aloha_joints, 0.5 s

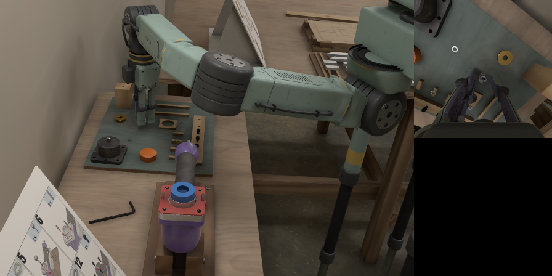R joints -9 104 90 95 76 88 83, 634 -340 39, 0 0 -100, 18 -98 0, 32. Torso joints 580. Camera 898 758 666, -32 -79 -52, -94 34 6
[-0.150, 1.819, 1.577, 1.661, 1.325, 1.541, 1.456, 0.27, 0.580]

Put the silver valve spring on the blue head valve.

[-0.150, 1.816, 1.580, 1.663, 1.328, 1.538, 1.455, 0.07, 0.580]
